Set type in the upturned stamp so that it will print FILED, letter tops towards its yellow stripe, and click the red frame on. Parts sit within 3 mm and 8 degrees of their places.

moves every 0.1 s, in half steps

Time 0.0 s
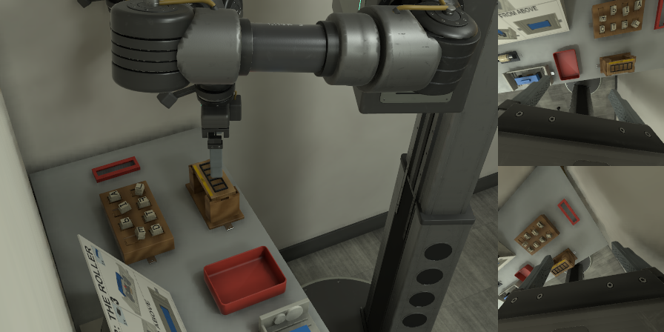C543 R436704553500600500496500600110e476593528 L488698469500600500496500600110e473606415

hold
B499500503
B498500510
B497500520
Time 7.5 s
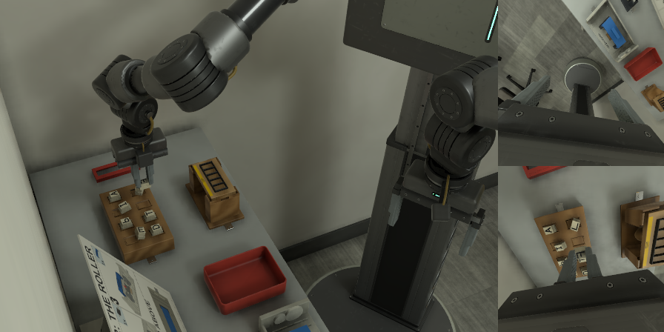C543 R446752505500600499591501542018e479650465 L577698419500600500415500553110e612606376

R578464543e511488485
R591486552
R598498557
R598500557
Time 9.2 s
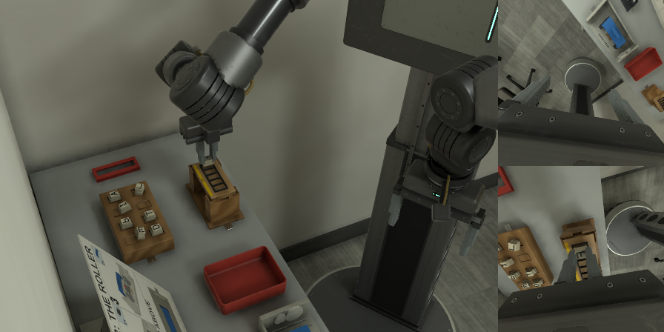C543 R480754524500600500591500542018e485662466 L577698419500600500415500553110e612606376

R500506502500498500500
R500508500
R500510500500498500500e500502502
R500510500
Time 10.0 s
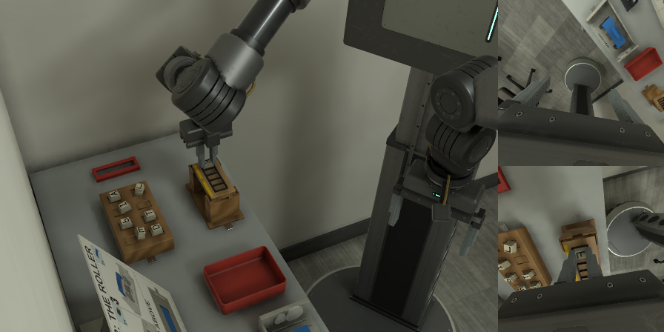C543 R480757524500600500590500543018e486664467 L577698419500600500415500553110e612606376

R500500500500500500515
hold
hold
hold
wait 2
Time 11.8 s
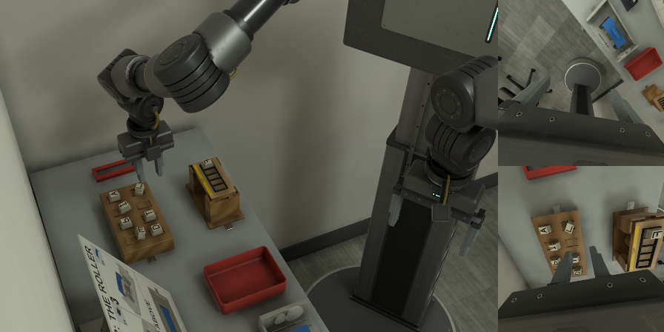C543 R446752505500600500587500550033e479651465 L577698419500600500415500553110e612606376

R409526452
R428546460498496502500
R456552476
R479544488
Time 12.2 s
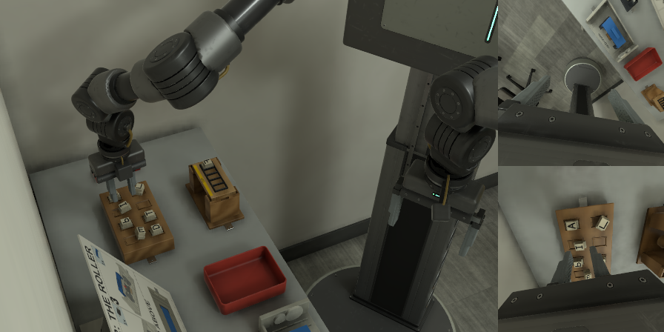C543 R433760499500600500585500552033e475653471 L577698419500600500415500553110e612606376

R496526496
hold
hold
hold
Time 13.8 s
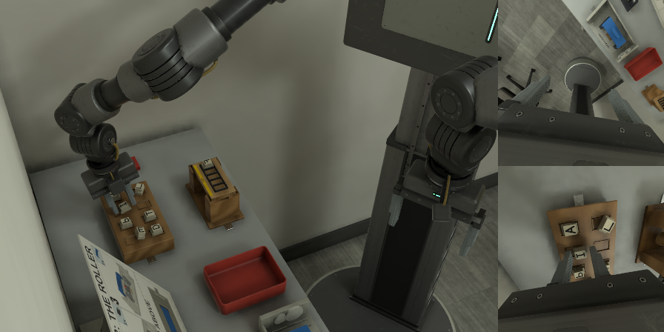C543 R433767498517598505585483550033e467660484 L577698419500600500415500553110e612606376

hold
hold
R500498500
hold
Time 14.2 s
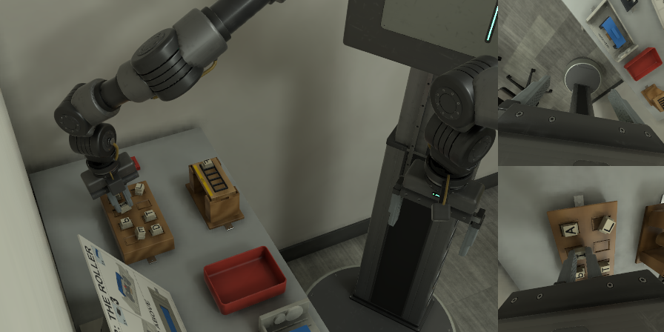C543 R433767499517598506585483549018e467660484 L577698419500600500415500553110e612606376

hold
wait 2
R500484500
R502464500
R504434500500504500500
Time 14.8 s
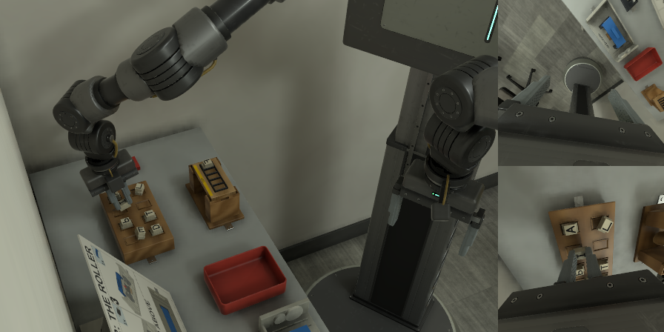C543 R433764499516598505585483550018e467657482 L577698419500600500415500553110e612606376

R508414501500512500500e500434456
R519416506500534502500
R533436511500558502500
R546466516500584504500
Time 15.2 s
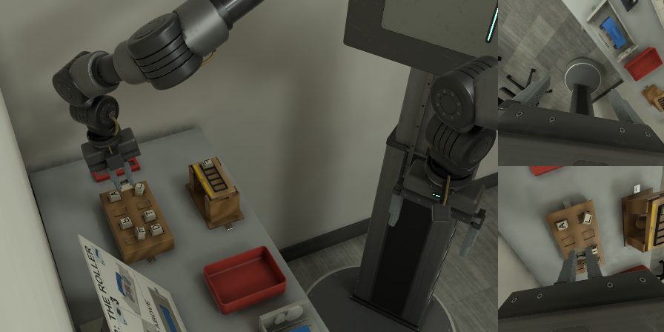C543 R437749500516599502594485530018e468645474 L577698419500600500415500553110e612606376

R552486519500598504500
R556498523502606504500e507488487
R554500523502606504500e511496487
R554500523504606504500
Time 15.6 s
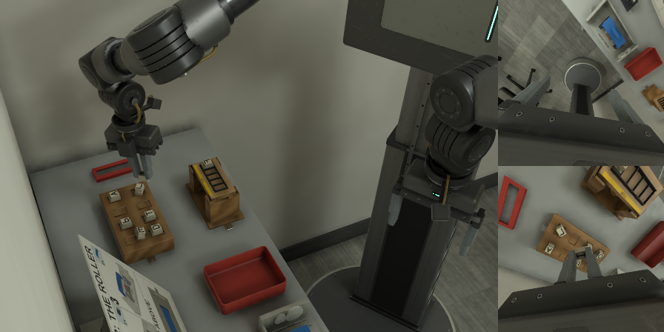C543 R447747504510599493591488461018e469641471 L577698419500600500415500553110e612606376

R554500523504606504500e517506484
R556500523506606503500e520510482
R557500525506606501500e532526477
R555500527506608501500e532526479
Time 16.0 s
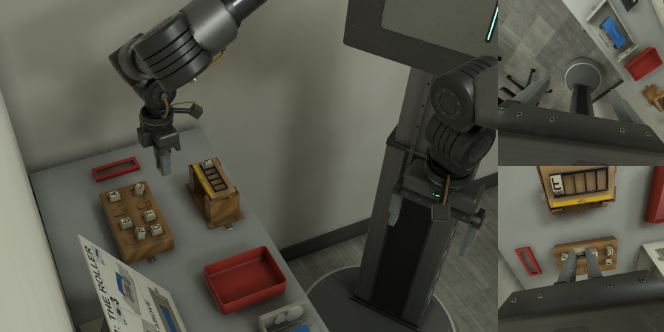C543 R458747509502600492542492409018e473643467 L577698419500600500415500553110e612606376

R555500527506606499500e536534481
R557500525506606499500e529522485
R559502527506608497500e537532483
R557500527506606495500e529528487
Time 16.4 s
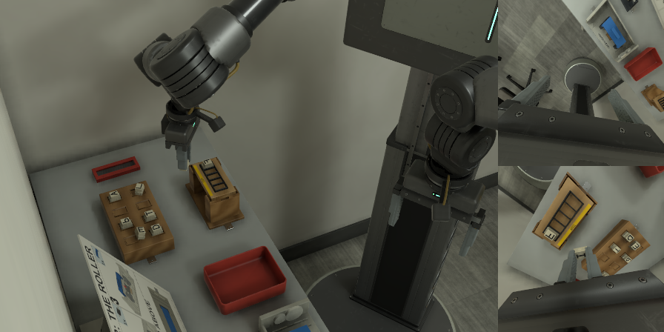C543 R469747514498600496470495405018e480648463 L577698419500600500415500553110e612606376

R557500527504606496500
R552500523504598496500e520524496
R546500520504584496500e524530500
R531500513502556496500
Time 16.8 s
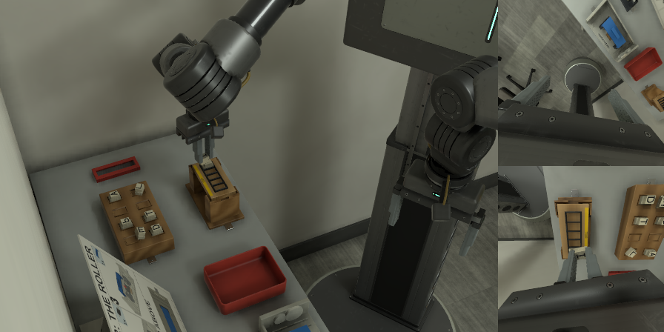C543 R479747519499600500417499444018e485654462 L577698419500600500415500553110e612606376

R519502506500534498500
R506510503
R502520502
R500530500500500500500
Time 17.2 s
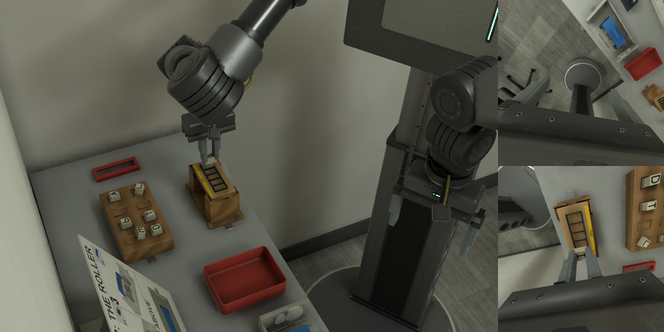C543 R482749520500600500409500457018e485656463 L577698419500600500415500553110e612606376

R500534500
R500524500
hold
hold
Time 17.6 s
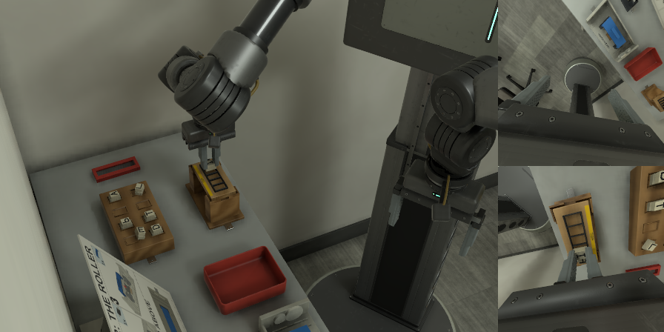C543 R482754520500600500409500458018e488660463 L577698419500600500415500553110e612606376

hold
R500502500
R500504500500502500500e512512499
R502508502e518520498
R502510500500502500500e520522500
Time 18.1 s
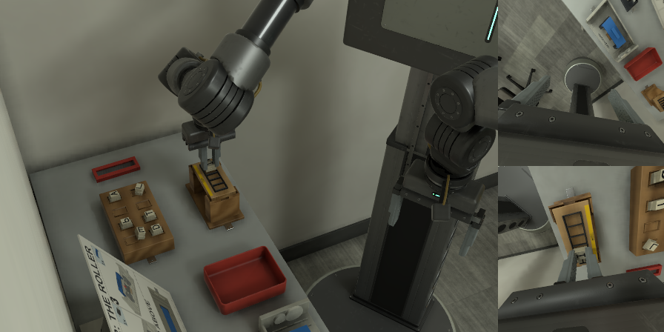C543 R482755520500600500409500459018e490662463 L577698419500600500415500553110e612606376

R500510500e516518501
R500510500
hold
R500504500
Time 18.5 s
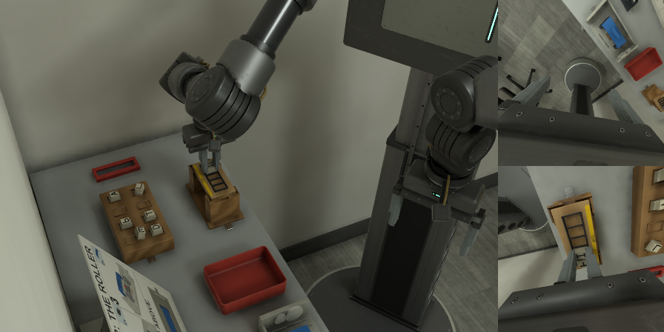C543 R482757520500600500409500459018e492665463 L577698419500600500415500553110e612606376

hold
hold
hold
R500498502500500500515
hold
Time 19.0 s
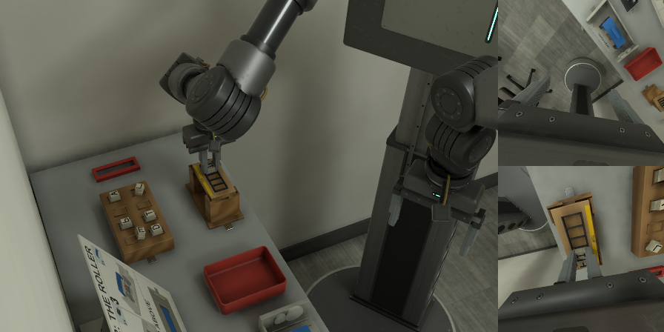C543 R482757520500600500409500459018e492665463 L577698419500600500415500553110e612606376

R500500500
hold
hold
hold
hold
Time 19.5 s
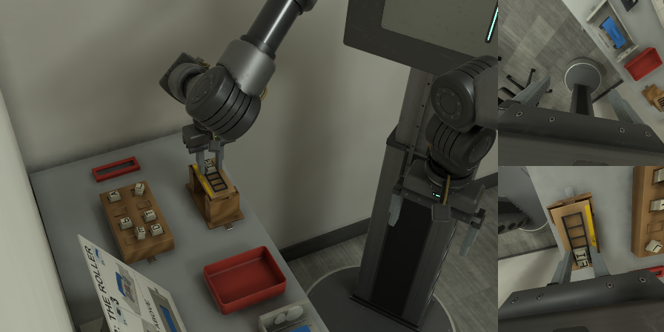C543 R482757520500600500409500459033e492665463 L577698419500600500415500553110e612606376

hold
R500484500
R500472500
R496470500500498500500
R490478499500492500500
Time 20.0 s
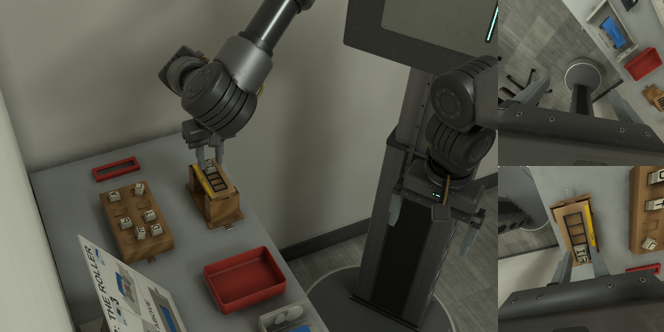C543 R482753520500600500409500458033e490662463 L577698419500600500415500553110e612606376

R465488495500476500500
R437496492500456500500
R406500487500434500500
R386500482500420500500
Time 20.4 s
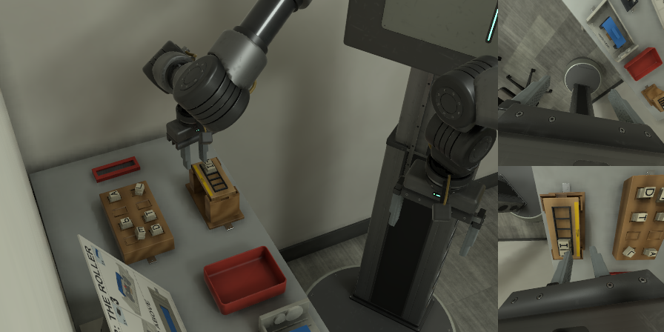C543 R470751518500600500424500435033e487659464 L577698419500600500415500553110e612606376

R378500481500414500500
R378504483500414500500
R394524486500424502500
R418546487498440502500
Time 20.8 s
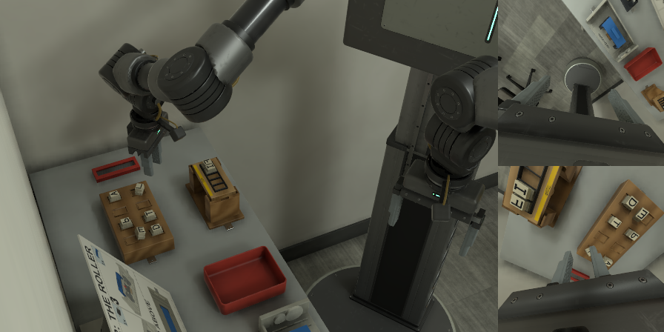C543 R447753515500600501472501404033e480660470 L577698419500600500415500553110e612606376

R451552492498464502500
R476544498500482502500
R494526499
hold
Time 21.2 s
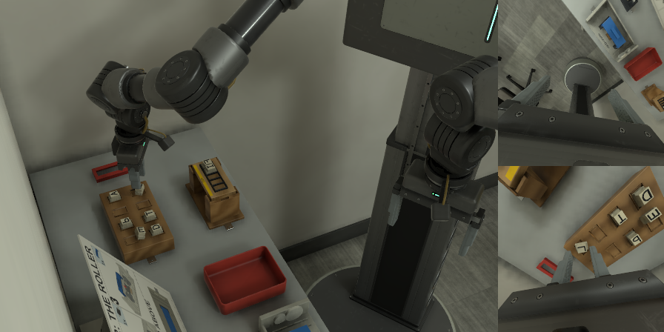C543 R440762514500600500489500401033e478665475 L577698419500600500415500553110e612606376

hold
hold
hold
R500512500
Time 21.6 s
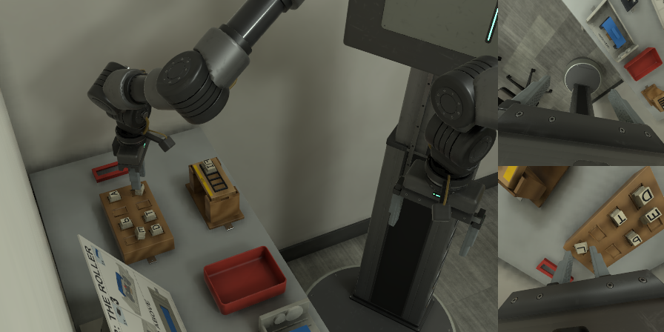C543 R440762513499600500489500401033e479665474 L577698419500600500415500553110e612606376

R500522500
R500526500
R500522500
R500514500
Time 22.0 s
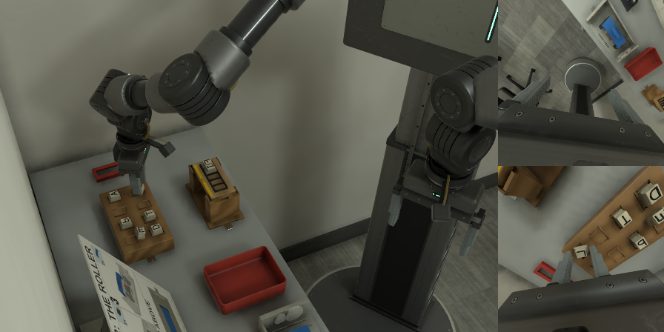C543 R440766513500600500489500401033e479667476 L577698419500600500415500553110e612606376

hold
hold
R500498500500500500467
hold
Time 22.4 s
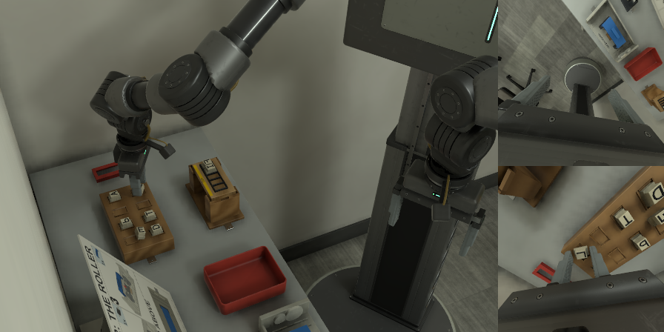C543 R440767513500600500489500401029e479668476 L577698419500600500415500553110e612606376

hold
R500500500
hold
hold
R500484500
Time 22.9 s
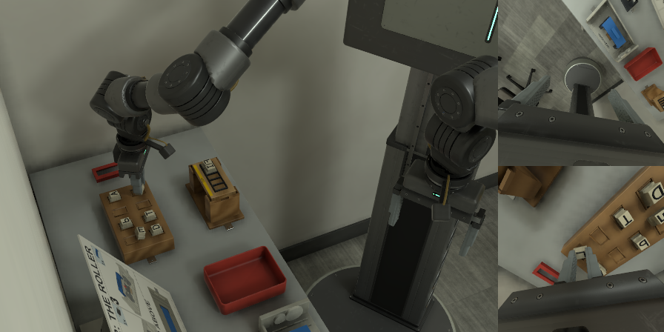C543 R440767513500600500489500401018e479668476 L577698419500600500415500553110e612606376

R500464500
R504434500500496500500
R510414501500488500500
R526418502500466500500e493442467
